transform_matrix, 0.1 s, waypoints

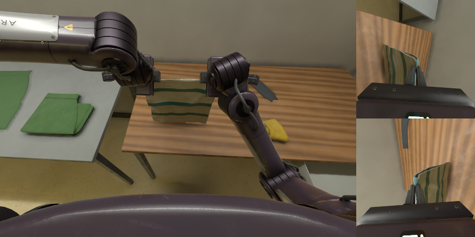R 530 -111 1117, 69 -1 -72, -72 3 -69, 4. L 536 98 1117, 69 -2 -73, 73 -2 69, 4. Base. Head 0 56. Camera 127 0 1476, 56 0 -83, 0 -100 0
right matrix: -0.028 -0.723 0.690 0.530 -1.000 0.026 -0.014 -0.111 -0.008 -0.691 -0.723 1.117; gripper: 0.004
left matrix: 0.031 0.727 0.686 0.536 1.000 -0.022 -0.022 0.098 -0.001 0.687 -0.727 1.117; gripper: 0.004
base: 0.000 0.000 0.000
head: 0.002 0.977

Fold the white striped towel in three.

right matrix: -0.030 -0.729 0.684 0.530 -1.000 0.025 -0.016 -0.111 -0.005 -0.684 -0.729 1.118; gripper: 0.000
left matrix: 0.031 0.727 0.686 0.537 1.000 -0.022 -0.021 0.098 0.000 0.686 -0.727 1.117; gripper: 0.000
base: 0.000 0.001 0.000
head: 0.004 0.978
